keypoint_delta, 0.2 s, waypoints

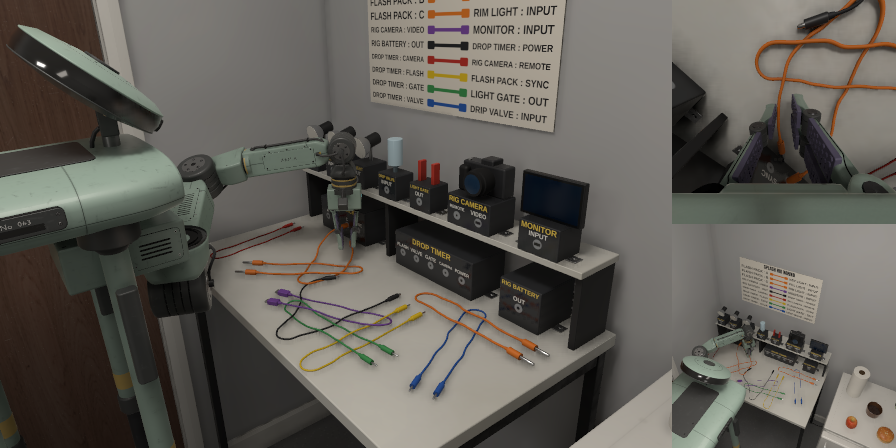R -3 566 1287, 0 100 0, -100 0 8, 19. Base. Camera 630, -2 37 93, 100 6 0

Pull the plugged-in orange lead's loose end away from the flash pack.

R507515506499500498499500504 B500500500
